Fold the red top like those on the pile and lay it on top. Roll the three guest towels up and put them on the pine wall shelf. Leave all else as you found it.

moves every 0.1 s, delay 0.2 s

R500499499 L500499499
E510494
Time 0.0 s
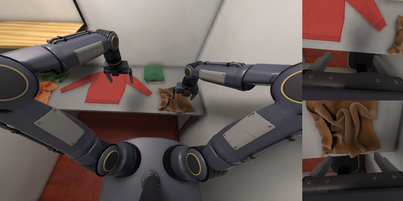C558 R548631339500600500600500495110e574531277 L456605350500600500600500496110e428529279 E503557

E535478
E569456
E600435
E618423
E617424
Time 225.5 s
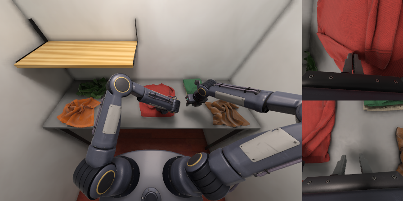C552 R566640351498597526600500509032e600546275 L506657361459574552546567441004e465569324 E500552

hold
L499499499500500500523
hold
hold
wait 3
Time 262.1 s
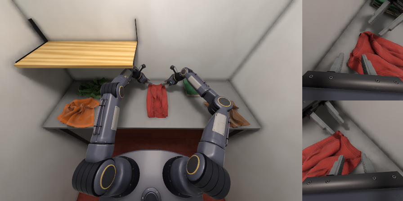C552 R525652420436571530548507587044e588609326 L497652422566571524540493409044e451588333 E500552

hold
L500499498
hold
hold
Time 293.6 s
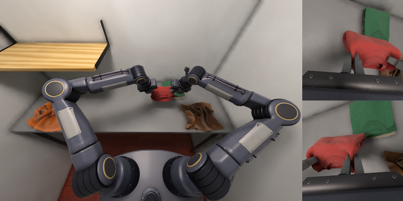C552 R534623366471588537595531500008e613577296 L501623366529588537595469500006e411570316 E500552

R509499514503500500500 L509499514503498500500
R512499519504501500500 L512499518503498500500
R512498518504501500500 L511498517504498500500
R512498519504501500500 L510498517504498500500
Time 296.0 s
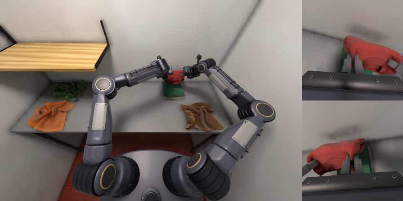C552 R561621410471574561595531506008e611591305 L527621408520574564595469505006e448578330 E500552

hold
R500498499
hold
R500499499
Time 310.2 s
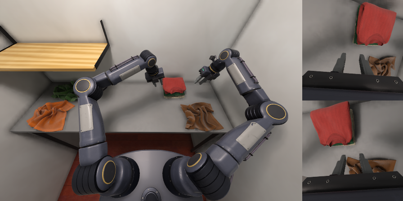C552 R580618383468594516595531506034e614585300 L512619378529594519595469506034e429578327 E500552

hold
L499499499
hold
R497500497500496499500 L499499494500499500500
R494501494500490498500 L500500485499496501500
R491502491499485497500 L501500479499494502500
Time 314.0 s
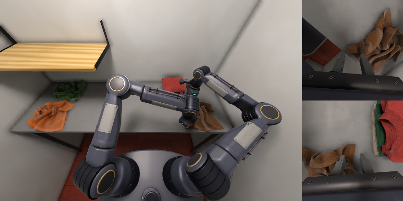C552 R563641365489599500500500600037e614590301 L555641318524596514569473567037e465572325 E500552

R498500499500502500500 L500500498501507501500
R497502498500503500497 L502501498503514503500
R496503498500504500500 L503502498504517503500
R497504498499504500500 L503503498505518503500e505507502
R497504499499504500500 L502504498505517503500
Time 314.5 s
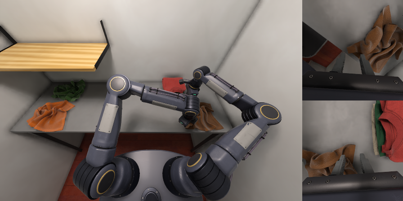C552 R562642364489599500503500600035e614590301 L556641318523596513578473557037e467572325 E500552

R497505499500504500497 L501505498504517503497
R497506498500504500500 L501506498504517503497
R498507498500504500500 L501506499504518503500
R498508499500504500500 L501506499505518503500e505509503
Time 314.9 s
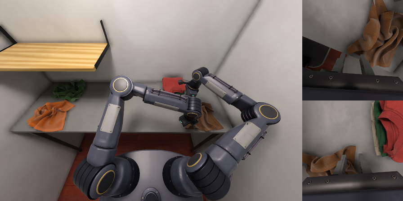C552 R561644364489599500510501600031e614591302 L557644317523597513591474532037e468575326 E500552

R498508499500504500497 L501507499504518503500
R498508499499504500500 L501508498504517503500
R499509499499504500500 L501508499504516503500
R499509499e501508501 L500509498503511502500
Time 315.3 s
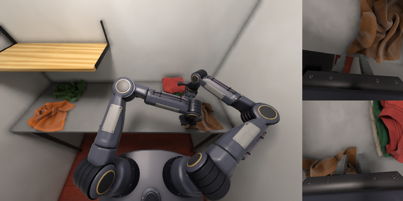C552 R561648364489599500515501599028e614592302 L558647317522597513597477509034e470578327 E500552

R499510499e501509501 L500510499
R499512499e501509501 L500511499
R499513499e501508501 L500512499
R499514499e501508501 L499514499
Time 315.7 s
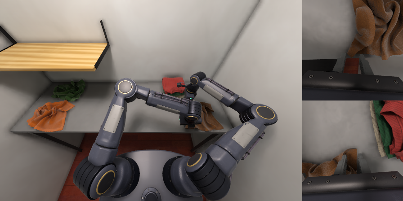C552 R561653364489599500517502598028e615595302 L559651317521597513598479496034e471580327 E500552

R500515499e501509501 L499516499
R500517499e501510501 L500517499
R500516499501500500496e501511501 L500516499500500500495
R499510499e500505501 L499510499
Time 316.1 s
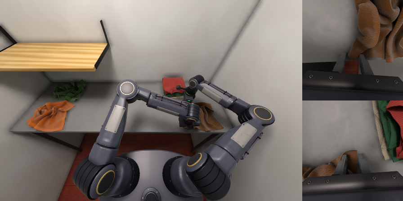C552 R561658364489599500517502598028e615598303 L559657317521597513598479496034e472583328 E500552

R499504498e501502499
Re500500500
hold
R499501499500500499496 L499499500500500500494
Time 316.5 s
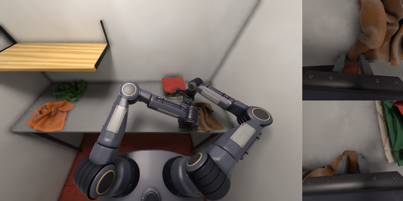C552 R561662364489599500517502598024e616599302 L559660317521597513598479496029e473584328 E500552

R499501498
hold
L499499499
R499501499500500500496 L499499499500500500495
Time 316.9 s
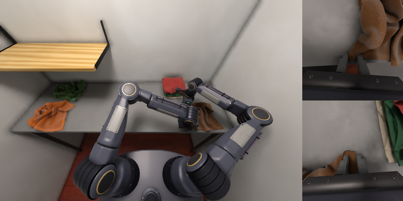C552 R561662364490599500517502598020e615599303 L559661317521597513598480496023e473584328 E500552

R499501498
L499499499
hold
R499501498500500500495 L499499499500500500494
hold
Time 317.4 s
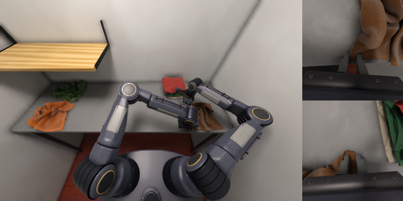C552 R561662364490599500518502598017e615599303 L559660317521597513598480496018e473584328 E500552

R499501497500500500493 L499499499501500500494
R499501497500500500493 L499499499501500500494
R499502497500500500495 L498500499
hold
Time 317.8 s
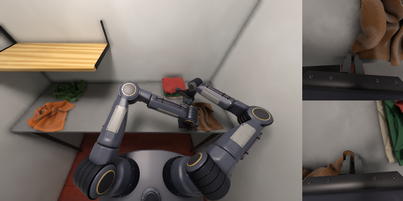C552 R561662363490599500518502598006e616599302 L559660317521597514598480496005e473584328 E500552

hold
hold
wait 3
R493491498501502500500 L484489501
R487480497501505499500e496490503 L469479503e468487504
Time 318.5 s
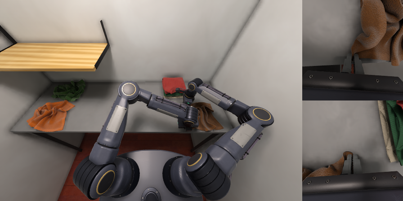C552 R561662363490599500518502598003e616599302 L558660317521597514598480496005e473584328 E500552

R483472497502507498500e494486504 L461473504e459483503
R484470496503507498500e494484503 L462473503501501500500e460483500
R485468496504508499500 L463471503502502500500e460481497
R486469496504508500500 L464471504502502500500e461482495
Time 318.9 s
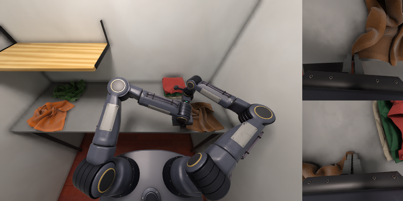C552 R555650362492600504527498596002e614593303 L543649319521597515598479495005e458577329 E500552

R486469496504508500500 L463471505502502501500e460483493
R486469496504508500500 L464471504502502501500e462484491
R486468496505509500500 L465470505503503501500e462484488
R486467495506509501500 L466468505503503500500e462484485
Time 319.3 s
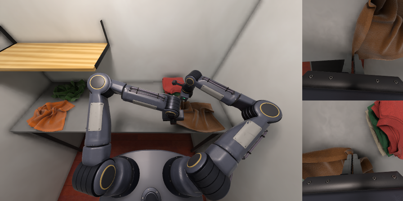C552 R549638360493599511538492592002e612586302 L528638321521596517598480492005e442570326 E500552

R486467494506509501500 L466469505503503501500e463486483
R487467495506509502500 L467469505503503501500e465487482
R487466495507510502500 L467467506505503501500e465487480
R487465495508511503500 L467465507507504501500
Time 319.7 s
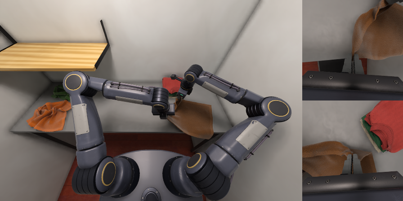C552 R544625359493598521550486585002e610577300 L515625324521596520597481486005e427564319 E500552

R486463494509511504500 L467464507509505502500
R487462494510511504500e496479487 L467463508512507502500e468487472
R487462493511512505500e496480486 L468462508514507503500e469490471
R487462493512512506500e496480484 L469462508515507503500e471492470
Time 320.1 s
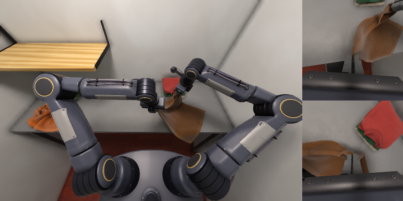C552 R539612357492594533562479576002e608568295 L503612327521593530596485478005e413558308 E500552

R489463493512511507500e497481482 L471463508516507504500e474494471
R490463493512510507500e497482482 L472463509516507504500e476497474
R491463493512510507500e497484482 L473463509516507504500e478500477
R492465492511510507500e497485482 L476464508515506504500e481503482
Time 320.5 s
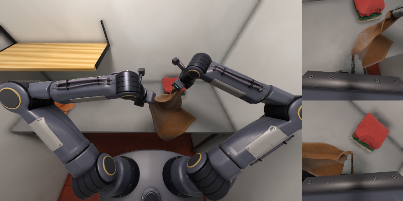C552 R535596354490586549575474560002e607560288 L491596330521585548594496466005e401555296 E500552

R493466491511509507500e498487482 L478466508514505504500
R494467491511508507500e499489483 L480467508513504504500
R494468490510507507500e499492485 L481468508513504504500
R495469490509507508500e500493486 L483469508512503504500
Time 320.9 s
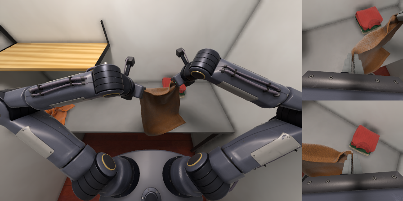C552 R532582351489577563585474546002e607554280 L482582334521576562591508459005e394557290 E500552

R495470489510507508500e500495488 L483470508512503504500
R496470488510506508500 L485470508512502505500
R496471487510505508500 L485471508512502505500
R497471487509505508500 L487471507512501504500
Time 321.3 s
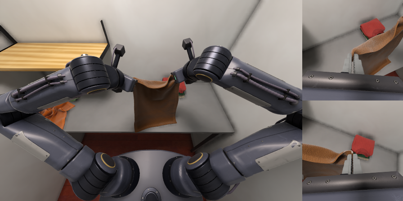C552 R530568347487564575592479533002e607552275 L474568338520564574588523457005e391559287 E500552

R498473487509505507500 L488473507512501504500
R498475488509504507500 L490475507511501504500
R499484492506503505500 L495483504
R500494496 L499494501503500501500
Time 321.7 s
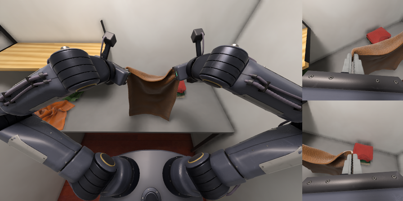C552 R529558342486553584596485526002e608552273 L470558342518553583585534460005e389559285 E500552

L500499499
hold
hold
hold
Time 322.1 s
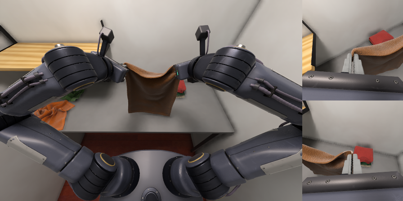C552 R529557342486552584596486525002e608552272 L470557342518552584585535460005e389559285 E500552

hold
hold
hold
hold
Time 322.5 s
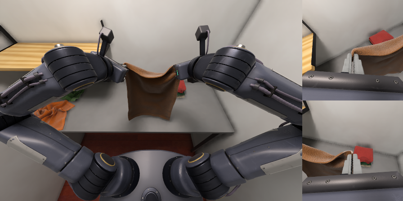C552 R529557342486553584596485525002e608552272 L470557342518552584585535460005e389559284 E500552

hold
hold
hold
hold
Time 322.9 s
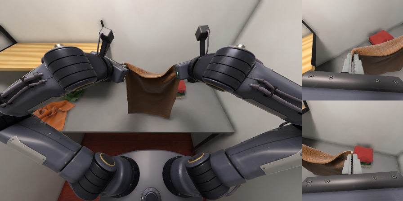C552 R529557342486553584596485525002e608552272 L470557342518552584585535460005e389559285 E500552

hold
hold
hold
hold
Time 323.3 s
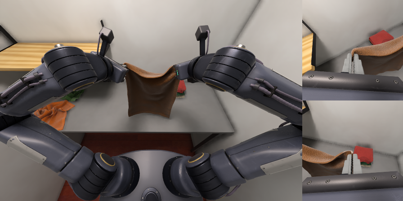C552 R529557342486553584596485525002e608552272 L470557342518552584585535460005e389559285 E500552

hold
hold
hold
hold
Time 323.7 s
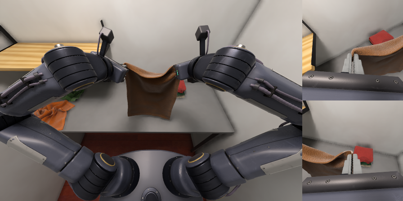C552 R529557342486553584596485525002e608552272 L470557342518552584585535460005e389559285 E500552

hold
hold
hold
hold
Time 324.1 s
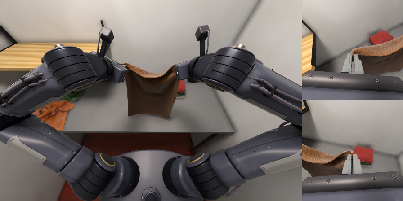C552 R529557342486553584596485525002e608552272 L470557342518552584585535460005e389559285 E500552

hold
hold
hold
hold
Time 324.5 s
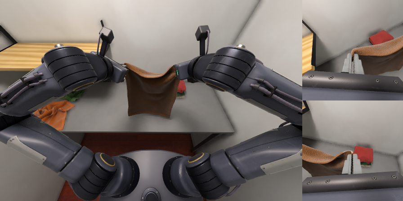C552 R529557342486553584596485525002e608552272 L470557342518552584585535460005e389559285 E500552

hold
hold
hold
hold
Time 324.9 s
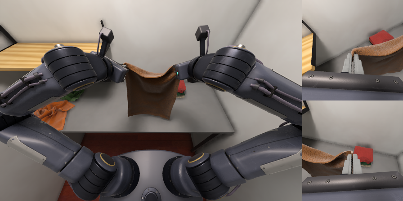C552 R529557342486553584596485525002e608552272 L470557342518552584585535460005e389559285 E500552

hold
hold
hold
hold
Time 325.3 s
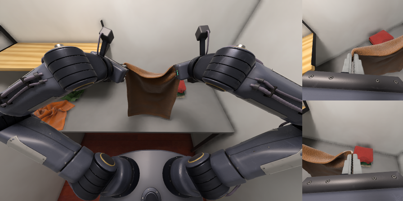C552 R529557342486553584596485525002e608552272 L470557342518552584585535460005e389559285 E500552

hold
B497507500
B492520500
B486535501
